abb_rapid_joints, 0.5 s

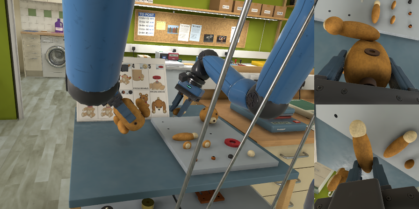R joints 13 14 93 25 -99 55, 548 -232 114, 19 38 -91, -85 -39 -34, 26. L joints -12 30 64 40 -94 91, 564 -37 122, -16 -62 -76, -97 25 0, 81. Torso joints 744. Base. Camera -154 304 417, 80 -51 -31, -51 -86 8
T_ROB_R: MoveAbsJ [13.3,13.5,92.5,24.7,-98.9,54.7], vmax, fine, tool0;
T_ROB_R: g_MoveTo 26.3;
T_ROB_L: MoveAbsJ [-12.4,29.7,63.8,40.2,-93.8,90.6], vmax, fine, tool0;
T_ROB_L: g_MoveTo 81.0;
Set_torso [744.2];
Set_base [0.0,0.0,0.0];

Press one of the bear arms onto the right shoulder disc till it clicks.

T_ROB_R: MoveAbsJ [8.1,13.0,97.5,43.4,-98.3,33.6], vmax, fine, tool0;
T_ROB_R: g_MoveTo 0.0;
T_ROB_L: MoveAbsJ [-12.3,29.6,64.0,40.3,-93.9,90.6], vmax, fine, tool0;
T_ROB_L: g_MoveTo 71.5;
Set_base [-0.1,-0.1,0.0];
